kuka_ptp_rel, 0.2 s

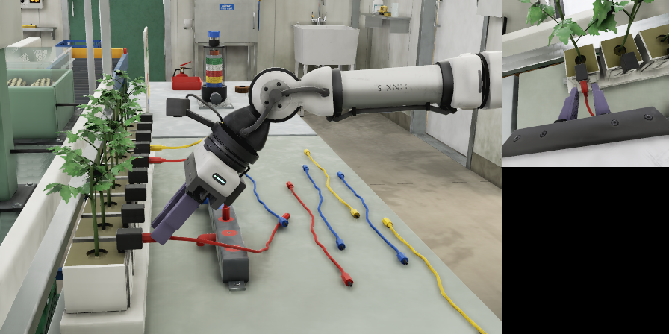R joints -45 96 98 69 91 46 -14, 1001 82 126, 62 -15 -77, -24 -97 0, 25. Torso joints 673. Base. Camera 1168 811 432, -35 -89 -29, -93 36 2

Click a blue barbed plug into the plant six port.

PTP_REL {A1 -3.37, A2 2.16, A3 -1.09, A4 4.71, A5 -0.94, A6 1.39, A7 -1.37}
